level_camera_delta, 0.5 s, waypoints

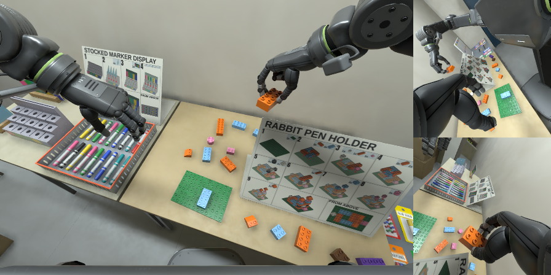R 151 242 315, 0 100 0, -70 0 71, 26, tips 13 20 104, 20 59 105, 6 59 105, -9 36 47, -18 35 43. L -171 256 212, 0 100 -1, -100 0 8, 51, tips 12 -7 104, 20 -71 105, 5 -71 105, -8 -34 56, -18 -33 50. Base. Head 0 52. Camera 611, 0 79 62, 100 0 0

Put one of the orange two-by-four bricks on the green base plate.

R498498496501500500484t503524492i499486496m499488496r501499501l500500500 L498499496500500500501t500499500i500500500m500500500r500500499l500500499 E501501
